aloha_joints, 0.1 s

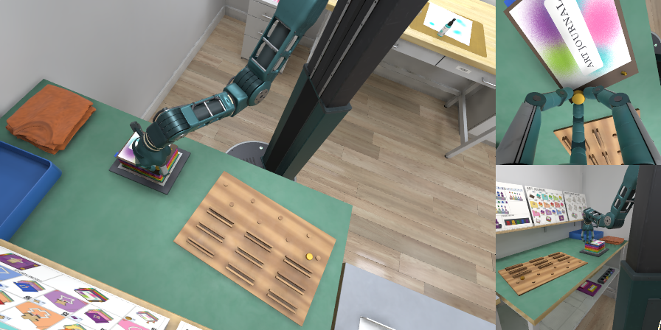R joints -27 21 82 -21 -69 -147, 525 180 99, 0 -1 -100, -100 9 0, 19, tips 0 -19 153, 16 9 153, -15 9 153. Torso joints 836. Base. Camera 450 560 863, -25 -39 -89, -96 25 15
[-0.465, 0.373, 1.426, -0.374, -1.209, -2.563, 0.13, 0.000, -0.019, 0.153, 0.016, 0.009, 0.153, -0.015, 0.009, 0.153, 0.836, 0.000, 0.000, 0.000]

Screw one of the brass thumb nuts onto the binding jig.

[-0.443, 0.355, 1.451, -0.274, -1.160, -2.732, 0.02, 0.000, -0.013, 0.149, 0.007, 0.004, 0.147, -0.007, 0.004, 0.148, 0.836, 0.000, 0.000, 0.000]
